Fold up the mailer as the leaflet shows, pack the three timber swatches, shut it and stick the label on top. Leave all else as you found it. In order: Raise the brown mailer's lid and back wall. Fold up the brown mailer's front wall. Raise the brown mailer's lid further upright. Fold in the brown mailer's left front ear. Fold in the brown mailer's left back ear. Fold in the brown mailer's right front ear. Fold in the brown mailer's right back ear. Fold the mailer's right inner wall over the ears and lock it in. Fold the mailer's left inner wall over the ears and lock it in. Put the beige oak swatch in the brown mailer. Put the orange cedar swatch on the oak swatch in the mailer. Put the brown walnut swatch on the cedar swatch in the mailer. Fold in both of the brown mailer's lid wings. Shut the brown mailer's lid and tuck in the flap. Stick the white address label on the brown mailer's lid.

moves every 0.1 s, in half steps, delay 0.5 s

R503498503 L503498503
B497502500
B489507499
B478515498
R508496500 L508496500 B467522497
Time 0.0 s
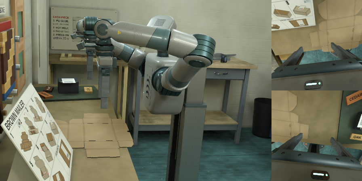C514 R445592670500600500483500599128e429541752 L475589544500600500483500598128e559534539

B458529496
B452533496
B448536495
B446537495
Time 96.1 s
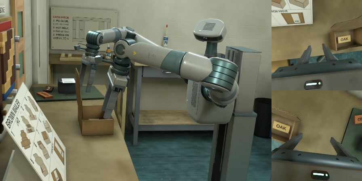C514 R436609668482598487455503589128e491545749 L477602551475596511476483596050e571549509

R360494606492484517500
R362498604493484519500e475542462
R375514593493486516500e473546447
R390532580493488516500e469548431
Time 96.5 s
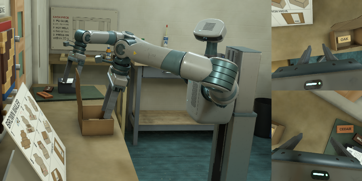C514 R413608686476595481446503584128e490552758 L477602551475596511476483596050e571549509

R418550563496492513500
R449560539
R476554516500498506500
R492538506
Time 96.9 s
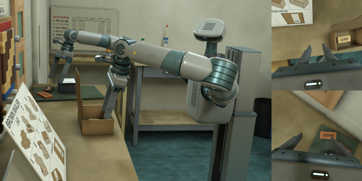C514 R388609705470591473437502578128e487561755 L477602552475596511476483596050e571549509

R500520503
R503510500
hold
hold
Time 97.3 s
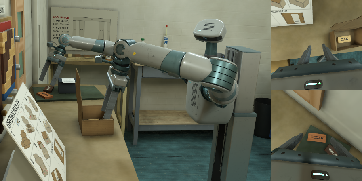C514 R377616713467589470434500575128e484567749 L477603551475596511476483596050e571549509

R504498501
hold
R504502501
R504530501
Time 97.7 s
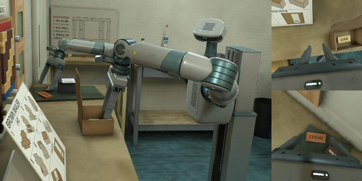C514 R376620713466589470434500575128e483570749 L477602551475596511476483596050e571549509

R503560503497500500500
R503570503
R501560501
R501534501
R504518501500502500468
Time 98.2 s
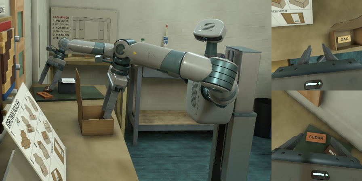C514 R376621713466589470434500575128e483570749 L477602551475596511476483596050e571549509

hold
hold
hold
R504496501
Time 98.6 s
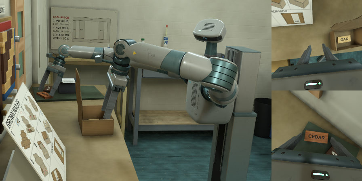C514 R376631713466589469434501575128e483576751 L477602552475596511476483596050e571549509

R504468501
R504434501
R510390496e501442473
R521368487500502500500e507428479
R539386474500504500500
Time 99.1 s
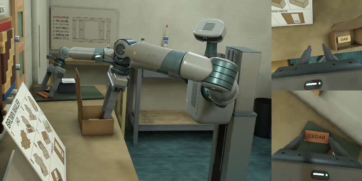C514 R376632713465589470435500576109e483577752 L477602551475596511476483596050e571549509

R558424459500508500500
R574460452500510500500
R591478440500512500500
R609490427499514499500
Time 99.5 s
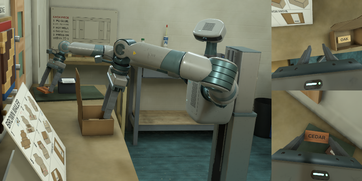C514 R377622713466589470435501576109e483573751 L477602552475596511476483596050e571549509

R623494412499516499500e529466547
R631498407499516499500e525458529
R636500404499516499500
R636502404500518497500
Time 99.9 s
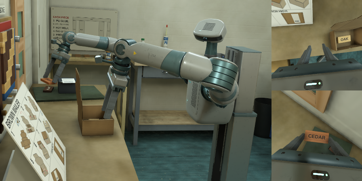C514 R387609705463589472439500579109e488562760 L477602551475596511476483596050e571549509

R638502402500518497500
R636500404500518497500
R636500404499518499500e500454456
R636498404499518499500e499450443
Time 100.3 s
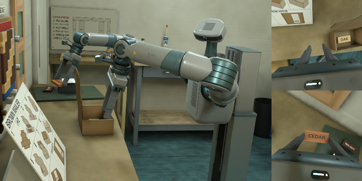C514 R407608690461589476447499585109e493555767 L477602551475596511476483596050e571549509

R635500402499518499500e496448427
R632500399499518499500e492450412
R618500388499518499500e489454390
R598500375500514500500e486462367
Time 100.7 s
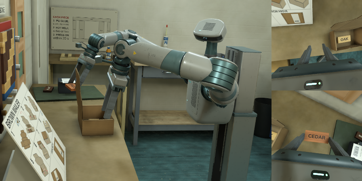C514 R426609676459589480455500589109e494550765 L477602551475596511476483596050e571549509

R573500360500512500500e485472348
R553500349500510500500e491482336
R539500341499508499500e495492332
R532502339499508499500e502502330
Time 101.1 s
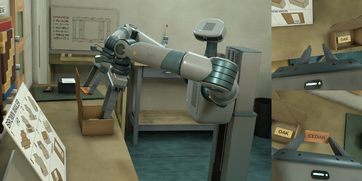C514 R447609660457589484465500594109e494541755 L477602551475596511476483596050e571549509

R525506358e507510351
R516514391499504501500
R508514428
R503510462
